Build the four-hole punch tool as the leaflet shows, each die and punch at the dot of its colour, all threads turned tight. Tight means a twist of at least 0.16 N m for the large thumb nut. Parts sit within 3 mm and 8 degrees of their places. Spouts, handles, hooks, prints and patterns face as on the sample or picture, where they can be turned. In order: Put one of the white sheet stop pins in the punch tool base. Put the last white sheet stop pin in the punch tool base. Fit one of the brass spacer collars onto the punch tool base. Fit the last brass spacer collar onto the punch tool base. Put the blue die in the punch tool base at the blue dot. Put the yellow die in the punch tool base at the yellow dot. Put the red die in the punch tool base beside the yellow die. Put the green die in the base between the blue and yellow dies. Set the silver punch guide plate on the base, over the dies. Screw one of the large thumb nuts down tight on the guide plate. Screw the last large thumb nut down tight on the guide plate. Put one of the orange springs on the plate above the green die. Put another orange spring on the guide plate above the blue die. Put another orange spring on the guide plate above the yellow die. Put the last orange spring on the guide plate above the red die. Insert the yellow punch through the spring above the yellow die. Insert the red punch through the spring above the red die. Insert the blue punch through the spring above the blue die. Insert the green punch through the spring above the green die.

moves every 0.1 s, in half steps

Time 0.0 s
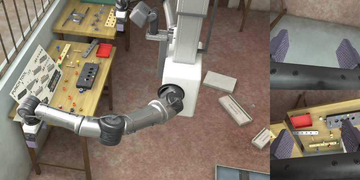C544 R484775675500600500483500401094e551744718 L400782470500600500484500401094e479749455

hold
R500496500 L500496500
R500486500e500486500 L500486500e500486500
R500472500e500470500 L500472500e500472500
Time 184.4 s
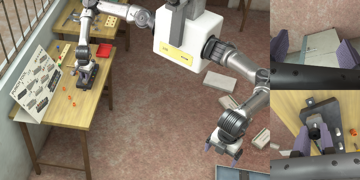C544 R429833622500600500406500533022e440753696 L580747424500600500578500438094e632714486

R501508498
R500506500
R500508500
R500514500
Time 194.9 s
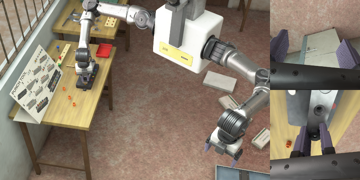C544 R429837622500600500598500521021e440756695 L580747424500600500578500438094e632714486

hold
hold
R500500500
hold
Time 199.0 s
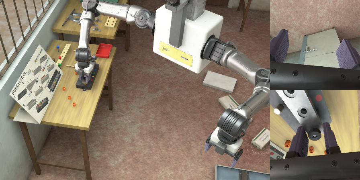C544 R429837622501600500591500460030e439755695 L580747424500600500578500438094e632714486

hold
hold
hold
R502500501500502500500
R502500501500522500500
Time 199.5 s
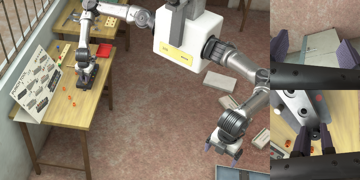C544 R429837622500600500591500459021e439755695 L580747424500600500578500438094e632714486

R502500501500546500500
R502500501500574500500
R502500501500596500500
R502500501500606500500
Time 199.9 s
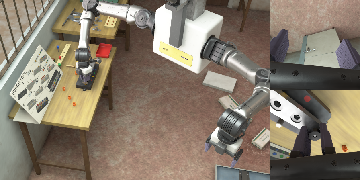C544 R429837622500600500559500419021e439755695 L580747424500600500578500438094e632714486

R502500501500608500500
R502500501500610500500
R502500501500610500500
R502500501500608500500
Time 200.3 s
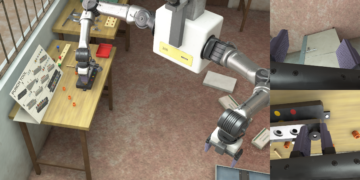C544 R429837622500600500482500402021e439755695 L580747424500600500578500438094e632714486

R502500501500608500500
R502500501501608498500
R502500501501608498500
R502500501500608500500
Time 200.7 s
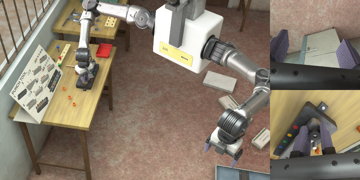C544 R429837622500600500417500445021e440756695 L580747424500600500578500438094e632714486

R502500501500608500500
R502500501501608498500
R502500501500608500500
R502500501500608500500
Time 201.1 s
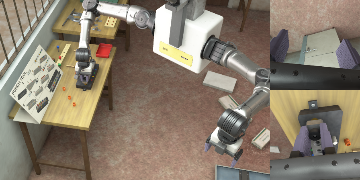C544 R429837622499600500402499522021e440756695 L580747424500600500578500438094e632714486

R502500501501608498500
R502500501500608500500
R502500501500608500500
R502500501498608499500
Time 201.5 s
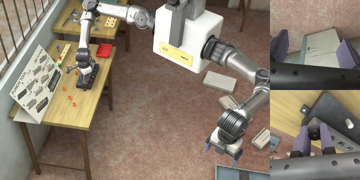C544 R429837622500600500448499585021e440756695 L580747424500600500578500438094e632714486

R502500501498608499500e498492499
R502500501501608498500
R500500500501608498500
R500500500500608500500
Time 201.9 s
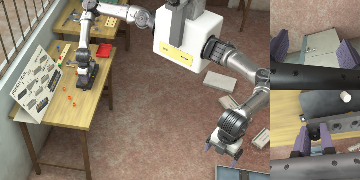C544 R429837622500600500526500597021e439756695 L580747424500600500578500438094e632714486

R502500501500608500500
R502500501500608500500
R502500501500604500500
R502500501498586499500
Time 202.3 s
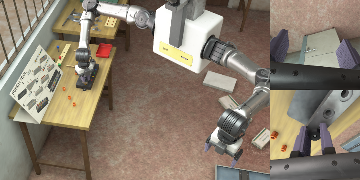C544 R429837622500600500587500549021e440756695 L580747424500600500578500438094e632714486

R502500501498562499500
R502500501500534500500
hold
hold
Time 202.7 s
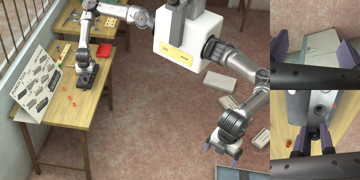C544 R429837622500600500598500521021e440756695 L580747424500600500578500438094e632714486

R502500501500500500510
hold
hold
hold
hold
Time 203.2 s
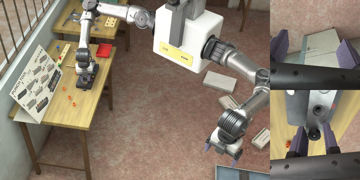C544 R430837622500600500598500521031e440756695 L580747424500600500578500438094e632714486

hold
R498500499500496500500
R498500499500476500500
R500500500500452500500
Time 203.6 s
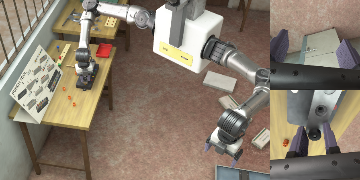C544 R429837622500600500596500528031e440756695 L580747424500600500578500438094e632714486

R500500500500426500500
R500500500500404500500
R500500500500394500500
R500500500500392500500
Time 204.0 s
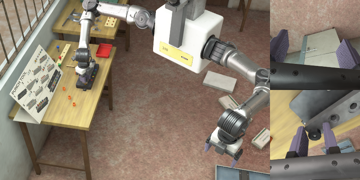C544 R429837622500600500559500581031e440756695 L580747424500600500578500438094e632714486

R500500500500392500500
R500500500500392500500
R500500500500392500500
R500500500500392500500
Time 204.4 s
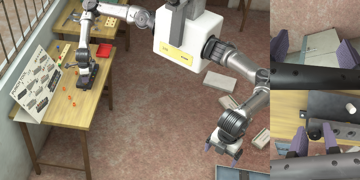C544 R429837622500600500473500596031e440756695 L580747424500600500578500438094e632714486

R500500500499392502500
R500500500499392502500
R499500502500392500500
R500500500500392500500
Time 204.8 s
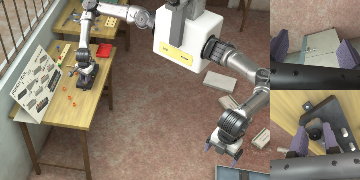C544 R429837622500600500411500547031e440756695 L580747424500600500578500438094e632714486

R500500500500392500500
R500500500500392500500
R500500500500392500500
R500500500500392500500
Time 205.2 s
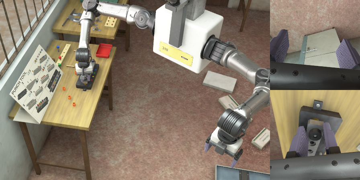C544 R429837622500600500405500468031e440756695 L580747424500600500578500438094e632714486

R500500500500392500500
R500500500500392500500
R500500500500392500500
R500500500500392500500
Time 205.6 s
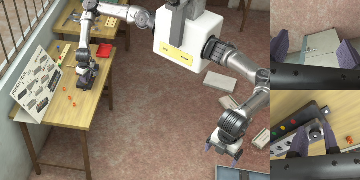C544 R429837622500600500457500410031e440756695 L580747424500600500578500438094e632714486

R500500500500392500500
R500500500500392500500
R500500500499392502500
R500500500499392502500
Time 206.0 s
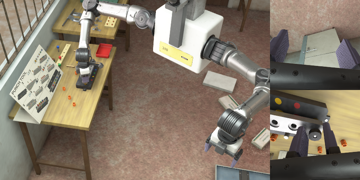C544 R429837622500600500536500407031e440756695 L580747424500600500578500438094e632714486

R500500500500392500500
R500498500500396500500
R500498500500414500500
R500500500500438500500
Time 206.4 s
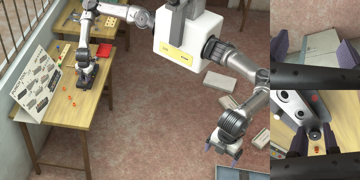C544 R429837622500600500585499447031e440756695 L580747424500600500578500438094e632714486

R500500500500466500500
R500500500
hold
R500500500502502501469
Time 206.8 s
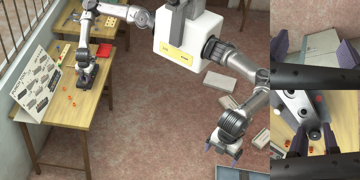C544 R429837622500600500592500460031e440756695 L580747424500600500578500438094e632714486

hold
R500500500500500500500
hold
hold
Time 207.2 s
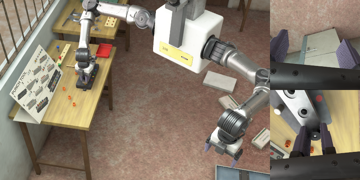C544 R429837622500600500592500460022e440756695 L580747424500600500578500438094e632714486

hold
R500500500500504500500
R500500500500522500500
R500500500500546500500
R500500500500574500500e497496497
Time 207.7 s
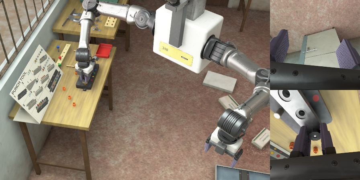C544 R429837622500600500583500445022e440756695 L580747424500600500578500438094e632714486

R500500500500596500500
R500500500500606500500
R500500500500608500500
R500500500500608500500
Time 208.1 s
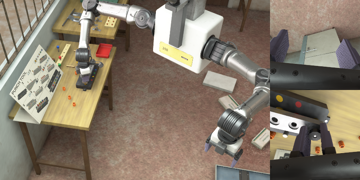C544 R429837622500600500523500403022e439756695 L580747424500600500578500438094e632714486

R500500500500608500500
R500500500500608500500
R500500500500610500500
R499500502500610500500
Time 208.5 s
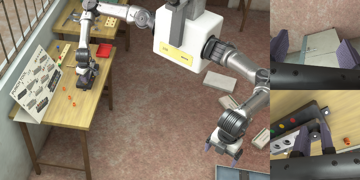C544 R429837622500600500445500416022e439756695 L580747424500600500578500438094e632714486

R499500502500608500500
R499500502500608500500
R499500502500608500500
R501500503500608500500
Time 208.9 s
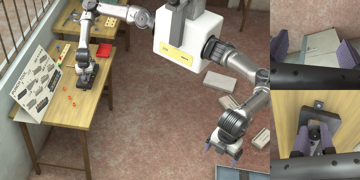C544 R429837622500600500402500482022e439756695 L580746424500600500578500438094e632714486

R501500503500608500500
R501500503500608500500
R501500503500608500500
R501500503500608500500
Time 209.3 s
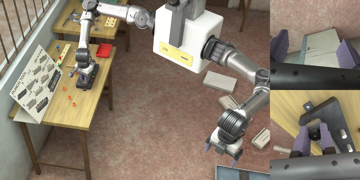C544 R429837622500600500419500559022e440756695 L580746424500600500578500438094e632714486

R502500501500608500500
R502500501500608500500
R502500501500608500500
R502500501500608500500
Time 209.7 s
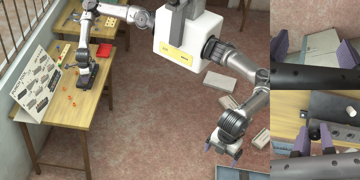C544 R429837622500600500476500597022e440756695 L580747424500600500578500438094e632714486

R502500501500608500500
R502500501501608498500
R502500501501608498500e497496497
R502500501500608500500
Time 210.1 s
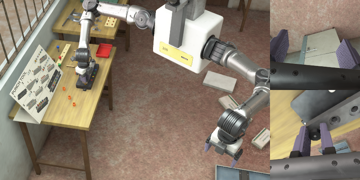C544 R429837622500600500562500578022e440756695 L580747424500600500578500438094e632714486

R502500501500604500500
R502500501501586498500
R502500501500562500500
R502500501500532500500
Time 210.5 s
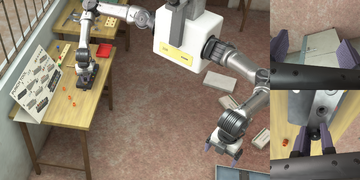C544 R429838622500600500597500526022e440756695 L580747424500600500578500438094e632714486

R503500499500510500500
hold
hold
R500500500500500500510
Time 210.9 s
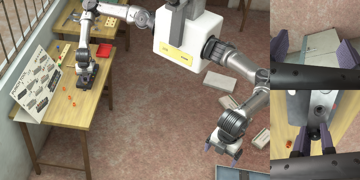C544 R429838622500600500598500521022e440756695 L580747424500600500578500438094e632714486

hold
hold
hold
R500500500500496500500
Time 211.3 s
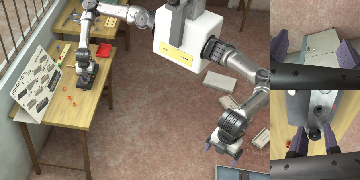C544 R429838622500600500598500521032e440756695 L580747424500600500578500438094e632714486

R500500500500476500500
R500500500500454500500
R500500500500426500500
R500500500500404500500
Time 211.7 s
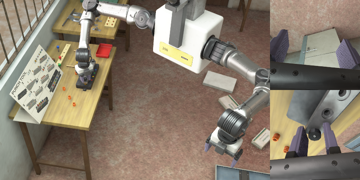C544 R429838622500600500580500560032e440756695 L580747424500600500578500438094e632714486

R500500500500394500500
R500500500500392500500
R500500500500392500500
R500500500500392500500
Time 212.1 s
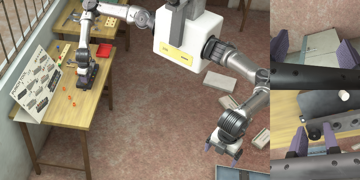C544 R429838622500600500522500598032e440756695 L580747424500600500578500438094e632714486

R500500500500392500500
R500500500500394500500
R500500500500392500500
R500500500499392502500
